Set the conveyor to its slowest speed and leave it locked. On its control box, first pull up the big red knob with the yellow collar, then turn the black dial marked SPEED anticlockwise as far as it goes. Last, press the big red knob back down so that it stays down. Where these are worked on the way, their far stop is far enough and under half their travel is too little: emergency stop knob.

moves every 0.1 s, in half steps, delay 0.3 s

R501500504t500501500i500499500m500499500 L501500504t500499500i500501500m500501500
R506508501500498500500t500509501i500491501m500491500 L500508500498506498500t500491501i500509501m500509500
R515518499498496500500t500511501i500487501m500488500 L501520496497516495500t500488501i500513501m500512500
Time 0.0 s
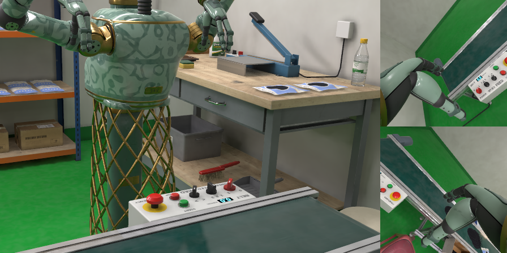C516 R438533518500600500552500414080t513490603i518589604m503590605e386521557 L515533555500600500448500586081t513510603i518411604m503411605e533490624

R527536495498494500500t500507501i500494501m500488500 L502538488497524495500t500486501i500513501m500512500
R542556492498492498500t500505500i500495500m500495500 L502556480497528495500t500488500i500512500m500512500
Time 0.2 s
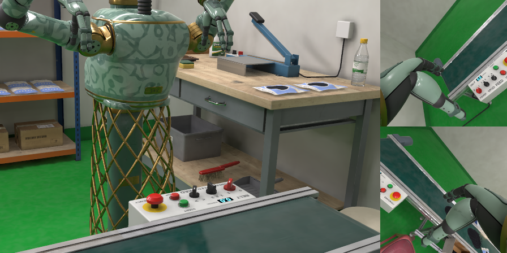C516 R438533518500600500552500414080t513491604i518588605m503589605e386521557 L515534555500600500449500586081t513509604i518412605m503411605e533490624

R551570488498490498500t500501500i500501500m500501500 L501570476497530493500t500489500i500511500m500512500
R556578487498490498500t500511501i500493500m500498500 L501578474497532493500t500488500i500510500m500512500
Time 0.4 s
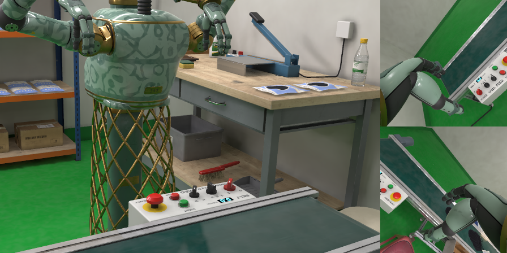C516 R440536517500600500553500415068t513499604i518578605m503580605e386522557 L515537554502600499455502589067t513501605i518422605m504420605e534490624

R558582487498490498500t500503500i500498500 L501580474495532493500t500488500i500511500m500512500
R558582487498490500500t500512500i500493500m500495500 L501582474495532493500t500491500i500506500m500505500
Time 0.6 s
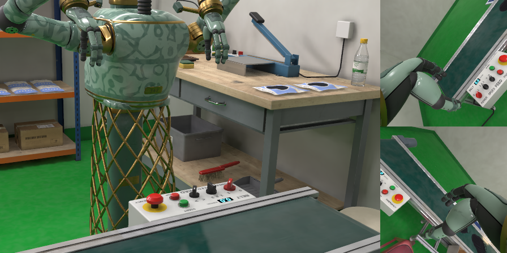C516 R445543516501600499556499417063t513501605i518577606m503577605e386523556 L516544551504600497466504594053t513493605i518429606m504427605e536493622

R557582489498492500500t501525496i500485499m500490499 L501582476495530493500t500497500i500505500m500505500
R557582489496492497500t500504500i500497500m500497500 L501580476495530493500t500501500m500501500
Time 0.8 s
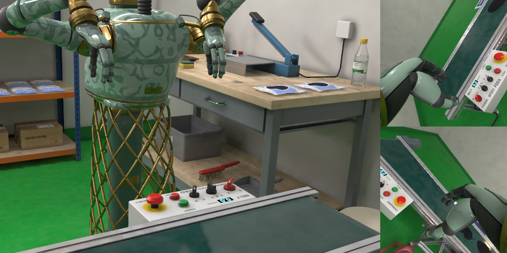C516 R451552514501600499559499419058t513505605i518575606m503577605e387524554 L516552547507600496478506597039t513487605i518436606m504435605e538496619

R556584487496490497500t500489500i500506500m500503500 L501580476495532493500t501491498i500508498m500505499
R554586486498490498500i500510500 L501582476495532493500t500499500i500502500m500501500
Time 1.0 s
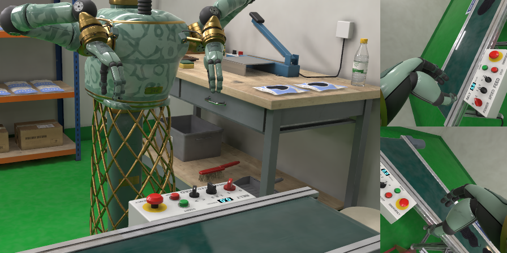C516 R458561512501600499562499422049t513510605i518571606m503574605e390524552 L516562544509599493490508599029t513481605i518440606m504439605e540500615

R551586488498492498500 L501582476495530493500t500490498i500506499m500504499
R549588489496492497500 L503582476495530493500t499502500i500497500m500500501
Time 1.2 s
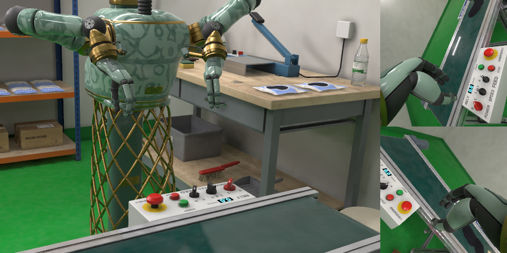C516 R464570510502600498565497424037t513518604i518567606m503570605e394523549 L516571541511599491502509600028t513481605i518442606m504440605e541504611

R547590491496492497500e557540471 L502582480495530493500i500497500e504572468
R542592492498490498500e556550475 L501584484495530493500m500499500e502576472
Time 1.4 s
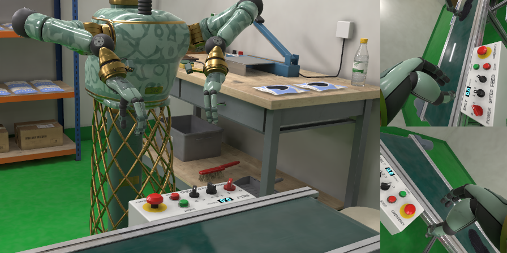C516 R468578509502600498567497426052t513508605i518573606m503573605e400524545 L516578538512599489511510599021t513477604i518446605m504442605e542510607

R536590493498490498500 L501580486495530493500t500502501e495570474
R527586495496492497500 L500576490495532493500e492566480
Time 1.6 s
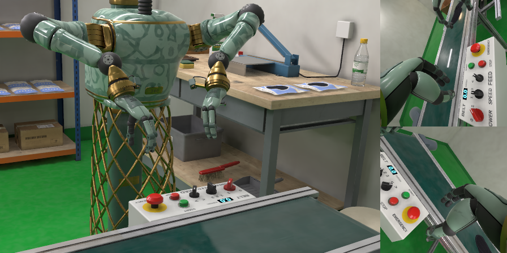C516 R474587507503600497569496428057t513505605i518574606m503574605e406526542 L516587535513598486523511597017t513475604i518447605m504443605e543517603

R519576498496492497500 L499566496498532491500
R510560500498492498500 L500550500498530491500
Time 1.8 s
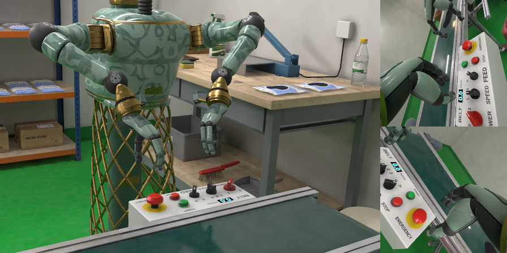C516 R480600506503600497572496431057t513504605i518574605m503574605e412532539 L517599532514597482537511592023t512478604i518443605m504443605e544525600

R504540503498492500500 L500534502495524495500
R501524504498494500500 L499520504496518497500
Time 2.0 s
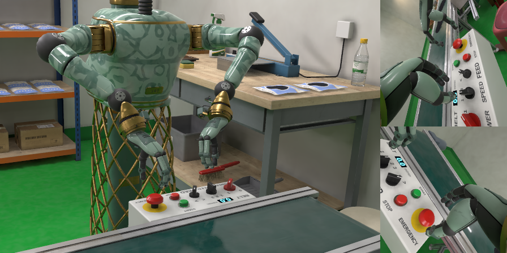C516 R482607505504600496574495433057t513504605i518574605m503574605e416538537 L517605531514597480546512588024t512479605i518443605m504442605e543532599

R501512504 L501510506498510498500
hold
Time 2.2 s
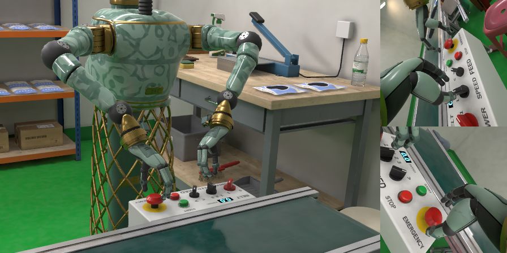C516 R483616504505600496576494436057t513504605i518574605m503574605e419542537 L517612530515596477558510580024t512479605i518443605m504442605e542536597

L499500504500500500500
hold
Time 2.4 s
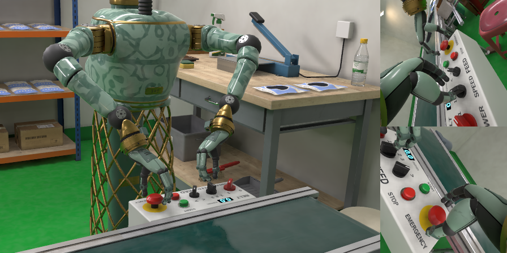C516 R483618504505600496578493437057t513504605i518574605m503574605e420544537 L516614530514596475563511577024t512479605i518443605m504442605e542538597

hold
hold
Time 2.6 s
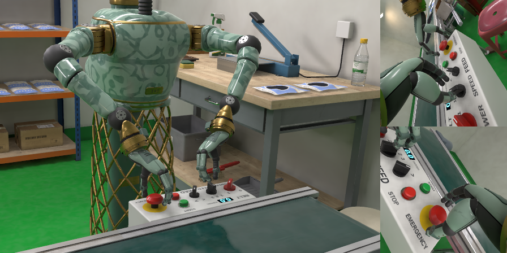C516 R483618504505600496578493437057t513504605i518574605m503574605e420544537 L517614530515596474564511576024t512479605i518443605m504442605e542539597

R499498506 L501500506
R498498510 L500500508
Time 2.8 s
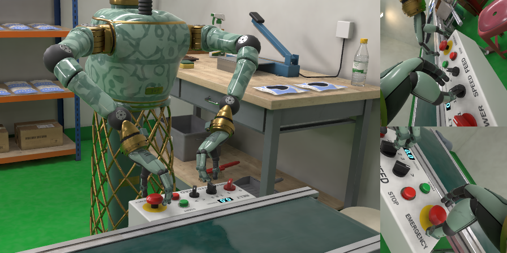C516 R483618504505600496578493437057t513504605i518574605m503574605e420544537 L516614530515596475564511576024t512479605i518443605m504442605e541538597

hold
hold
hold
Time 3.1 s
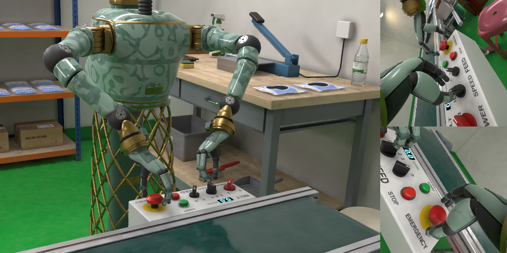C516 R483618504505600496578493437057t513504605i518574605m503574605e420544537 L517614530515596475564511576024t512479605i518443605m504442605e541538597

R502508502t500504500i500496500m500495500 L502506502
R502514502 L502514500
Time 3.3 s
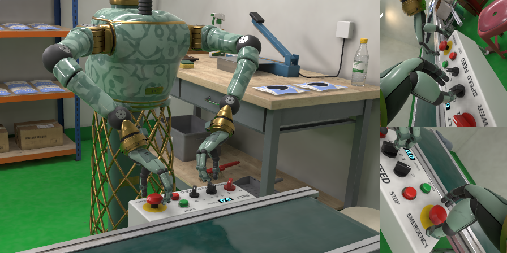C516 R483618505505600496578493437057t513504605i518574605m503574605e420544537 L516614530515596475564511576024t512479605i518443605m504442605e542539597

R502514502t500504500i500496500m500495500 L502518502
R501508504t500504500i500496500m500495500 L501518504
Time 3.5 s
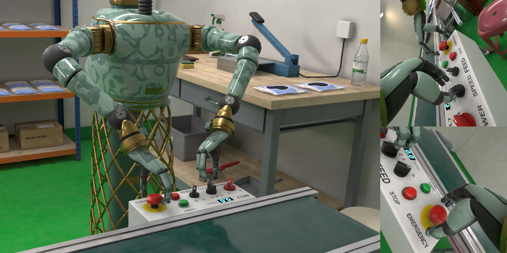C516 R483618505505600496578493437057t513504605i518574605m503574605e420544537 L516614530515596475564511576024t512479605i518443605m504442605e542539597

Rt500504500i500495500m500495500 L501514504
R499500506t500504500i500495500m500495500 L499510506
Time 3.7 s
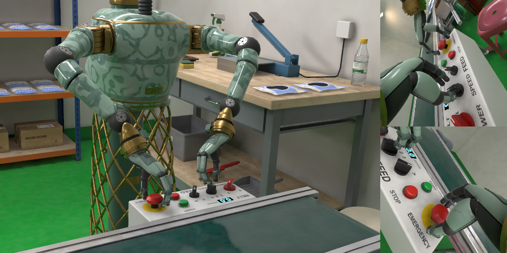C516 R483620505505600496578493437051t513507605i518571605m503570605e421545537 L517616530515596475564510576024t512479605i518443605m504442605e541540597

Rt500504500i500495500m500495500
R499500504t500504500i500495500m500495500 L501502504
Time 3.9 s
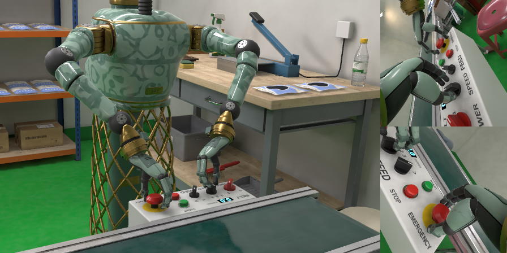C516 R484620504505600496578493437048t513509605i518570605m503569605e421546537 L517618530515596475564510576024t512479605i518443605m504442605e541542597

Rt500504500i500495500m500495500
Rt500504500i500494500m500495500
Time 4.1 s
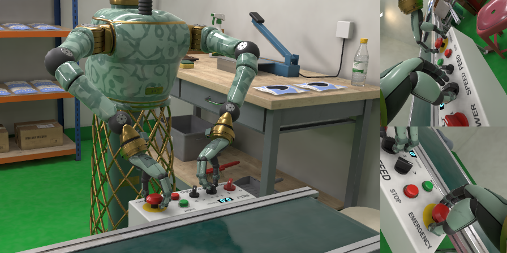C516 R484621505505600496578493437041t513512605i518566606m504565605e421546537 L517619530515596475564511576024t512479605i518443605m504442605e541543597

Rt500501500i500494500m500499500
Rt500507499i500496499m500498499
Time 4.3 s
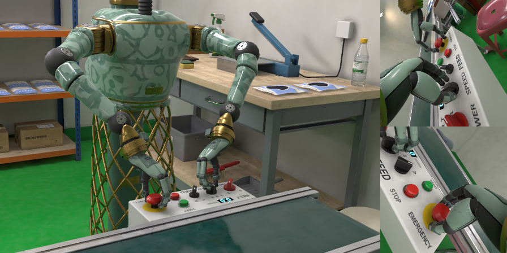C516 R483621504505600496578493437035t513514605i518563606m504562605e421546537 L517619530515596475564511576024t512479605i518443605m504442605e541543597

Rt501522494i500487496m500493497
Rt503535487i499479492m500488495
Rt503534487i499479492
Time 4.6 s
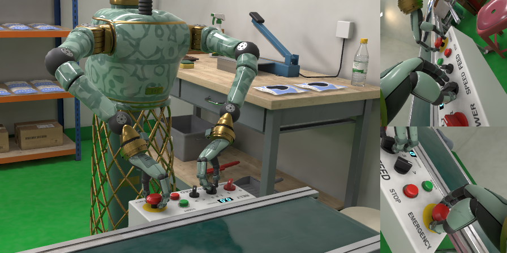C516 R484621504505600496578493437032t513514605i518559606m504560606e421546537 L517619530515596475564511576024t512479605i518443605m504442605e541543597

R501492504t502526492i499483495m500492498
R501486504t502528490i499481494m501492498
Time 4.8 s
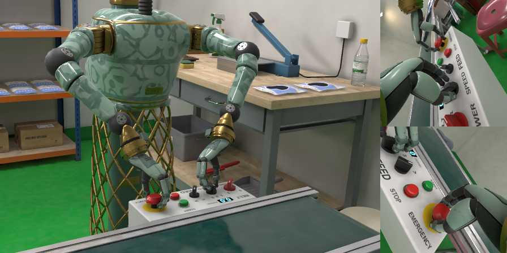C516 R483621504505600496578493437028t513518604i518558605m503558605e421546537 L517619530515596475564511576024t512479605i518443605m504442605e541543597

R501482504t503532487i499479492m501491497
R501478504t503534486i499477491m501490496
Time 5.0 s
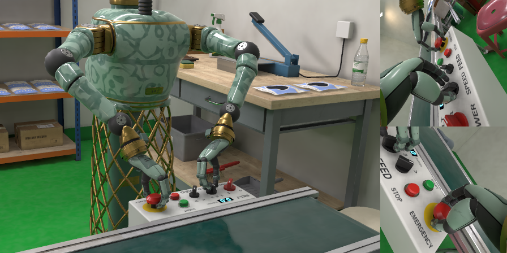C516 R483621505505600496578493437024t514520604i518557605m503557604e421547538 L517619530515596475564511576024t512479605i518443605m504442605e541543597

R501474504 L498498508
R501476504
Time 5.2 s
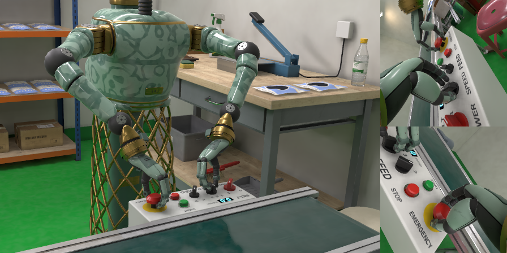C516 R483621505505600496578494437025t514519604i518558605m503557605e421546538 L517619530515596475564510576024t512479605i518443605m504442605e541543597

Rt503534485i496477491m500489496
R503478505
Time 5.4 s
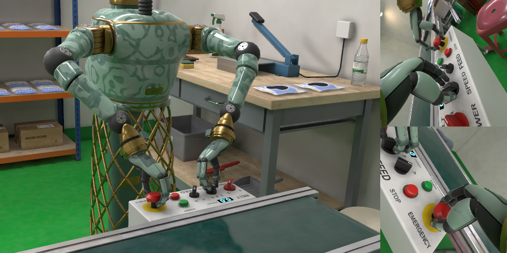C516 R483620505505600496578494437020t514522603i520555604m504554604e420545537 L517619529515596475564510576024t512479605i518443605m504442605e541543597

hold
hold
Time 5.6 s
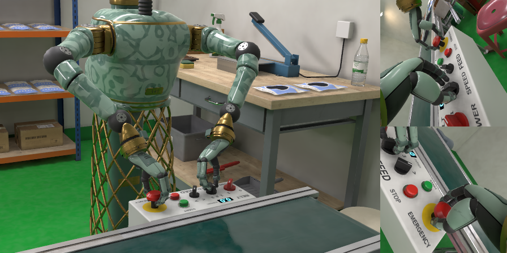C516 R483620505505600496578494437020t515521604i521555604m504554604e420545537 L517619529515596475564510576024t512479605i518443605m504442605e541543597

R503484505t501528490i496483494m500493497 Lt500495500i500503500m500504500
R503490505t500510498i498494499m500497499 Lt500494500i500504500
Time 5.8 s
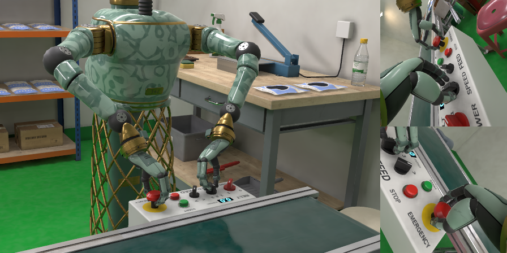C516 R483620505504600496578494437020t515521604i521555605m503553604e420545537 L517619529515596475564510576024t512479605i518443605m504442605e541543597

Rt500499500i500501500m500501500 Lt500494500i500504500m500504500
R501488504t500498500i501501500m500502500 Lt500494500i500504500m500505500
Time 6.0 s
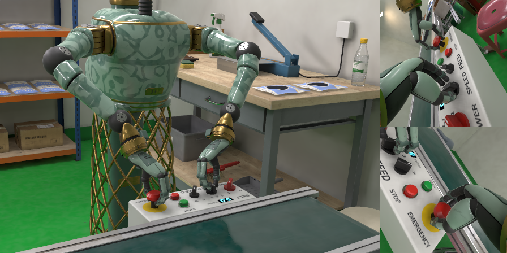C516 R483620504505600496578494437020t515521604i521554605m503553604e420545537 L517619529515596475564511576024t512479605i518443605m504443605e541543597

R501486504t501498499i501502499m500503499 Lt500495500i500504500
R499480506t500498499i501503499m500503499 Lt500498500i500504500m500499500
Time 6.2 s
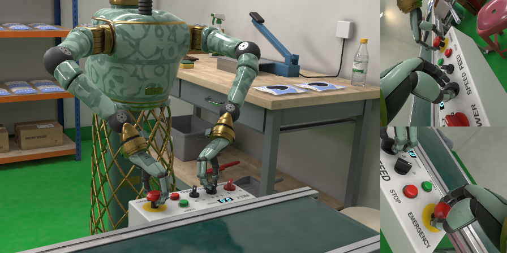C516 R483620505505600496578493437023t514519604i520556605m503554605e420545537 L517619530515596474564511576016t512475605i518446605m504446605e541543597

R499470506t499492500i500512500m501512500 Lt500500499i500505500
R498464508t498489500i497516500m501516499 L499500506500498500500i500505500
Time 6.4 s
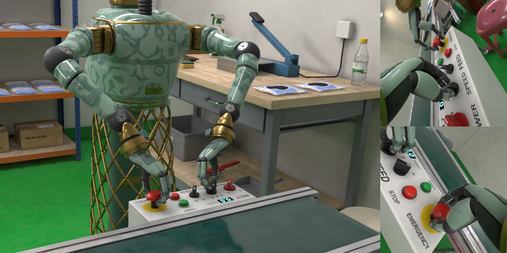C516 R484619504505600496578493437028t515516604i521558605m503556605e421545537 L517619530515596475564511576012t512472605i518448605m504447605e541543597

R496470507t498491500i496512500 L499500504500484500500i500505500
R494476509t499497500i497504500m500505500 L500500502500470500500t501491498i500504498m500503499
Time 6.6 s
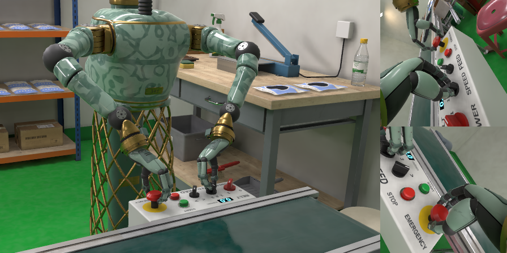C516 R484617504506600496578493437035t515512604i522560605m503561605e420544537 L517619530515596475564511576011t512472605i518450605m504447605e541543597

R489480514t499501500e485490503 L498500502500464500500t503479493i499511495m500507498
R484482519e477496503 L497500504500462500500t504471487i499515492m500510496
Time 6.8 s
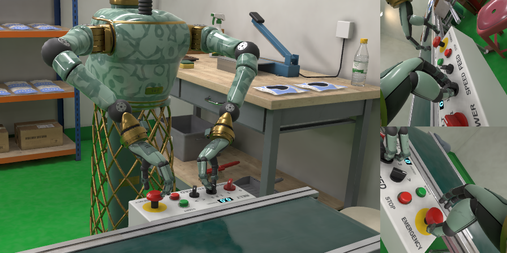C516 R483612505506600495578493437052t514506604i520571605m504571605e419540537 L517619530515596475562511578011t512472604i518452606m504446605e541543597

R479488522 L500500502500462500500
R479496522m500499500 L500500502500462500500t507471485i497515492m500512495e487524495
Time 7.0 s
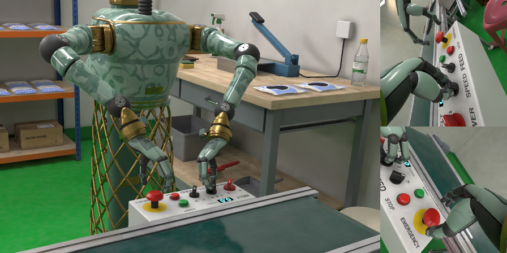C516 R483610505506600496578493437057t513504604i518573605m504574605e418538537 L517619530518596477551510585009t512471604i518454605m504446605e541545597

R484504519 L498500502498462500500t508468482i494514492m500514494
R491508514 L500500500498462500500t509465479i495517490m501515493
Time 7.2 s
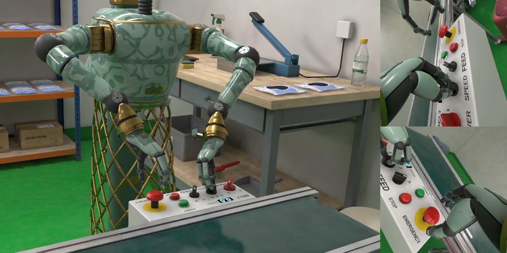C516 R481608507506600496578493437055t513505604i518573605m504573605e415538538 L517619530521596480538510592006t510469604i522456604m504446605e541547598

R494508507 L502498498500462500500
R499506504 L504498499500462500500t511469483i499517491m501513494
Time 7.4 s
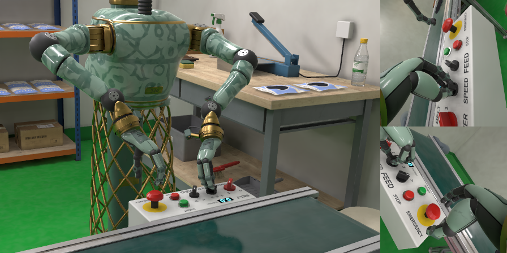C516 R478608509506600496578493437054t513505604i518573605m504573605e412538538 L516619530524596484525510596006t509469604i520456604m503446605e540549597

R501504504 L504498499500462500500t512466480i499519490m499513494
L504498501500464500500i499520489
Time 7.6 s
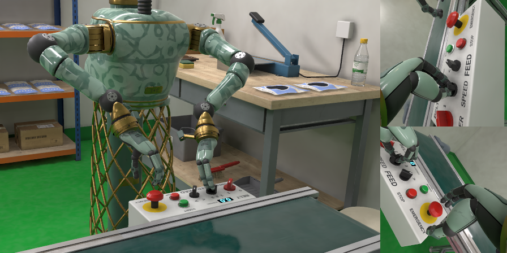C516 R477609510506600496578493437054t513505604i518573605m504573605e411538539 L516619530526596487511511599005t508469604i517455604m504447605e538551597

L504498501500478500500i498521488m500511495
L504498503
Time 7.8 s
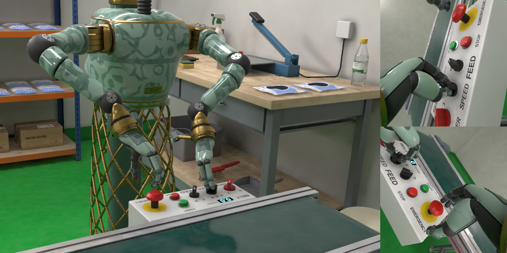C516 R477610510505600496578493437054t513505604i518573605m504573605e411539539 L516619529528596491496510599005t510469604i518454604m505449604e536552595

hold
hold
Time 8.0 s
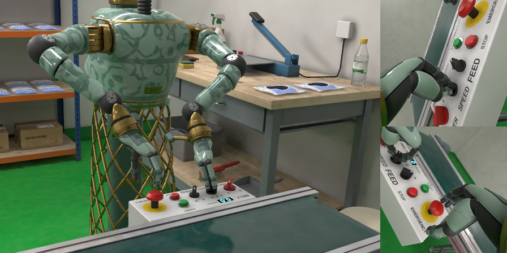C516 R477610510505600496578493437054t513505604i518573605m504573605e411539539 L516619529528596495484510598005t510468604i518454605m503449605e532553593

hold
R501502504 L504496503t508473487i499516492m499509496
R501506504 L504494503t503490497i499506498m500503499
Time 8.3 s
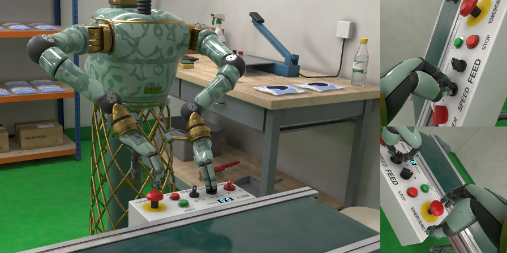C516 R477610510505600496578493437054t513505604i518573605m504573605e411539539 L516619529528596495483510598005t510468604i518454605m504449605e532553593

R501508504 L504488503t500501500i500499500m500499500
R501510504 L505482503t500502500i501498500m501498500
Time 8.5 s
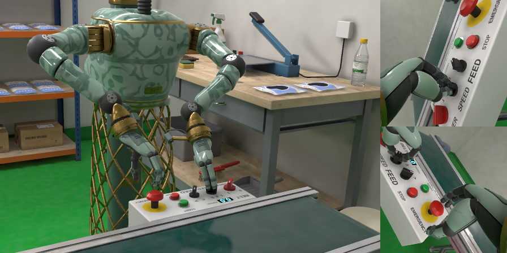C516 R477610510505600496578493437054t513505604i518573605m504573605e411539539 L516619529528596495483510598005t510468604i518454605m504449605e532553593

R501514504 L503470505t500502500i501497500m500497500
R499516504 L499462506t500503499i501496500m500496500e505486497
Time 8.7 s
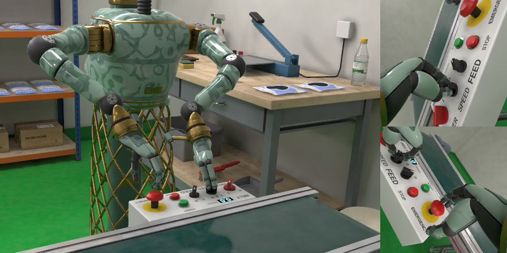C516 R477611510505600496578493437054t513505604i518573605m504573605e411539539 L516619529528596495483510598007t510470604i517453605m504448605e532553593

R497518504 L498454508t501512500i500487500m500488500e510482500
R497520504500500500500 L498450512t502520500i500480500m500483500
